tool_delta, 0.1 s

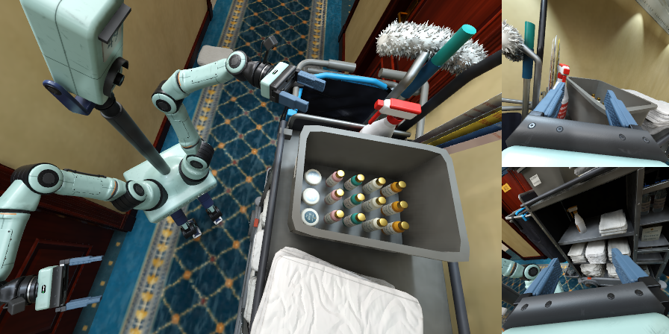R -393 716 -41, 94 30 16, 11 17 -98, 94. L 170 432 379, 79 -18 -58, -60 -3 -80, 74. Camera 1956, 4 92 39, 100 -5 0

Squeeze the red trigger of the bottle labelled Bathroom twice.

R500500500 L509468552516506506500
